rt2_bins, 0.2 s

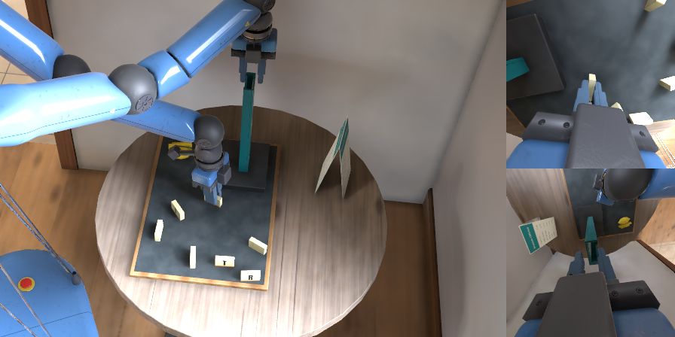R 692 -6 348, 0 0 -100, -92 40 0, 28. L 578 -85 49, 5 -7 -100, -74 -67 1, 11. Base. Camera 191 -1161 1577, 26 57 -78, 93 -35 5

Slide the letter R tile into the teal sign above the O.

0 137 105 132 128 128 149 179 128 133 156 128 128 124 255 128 128 128
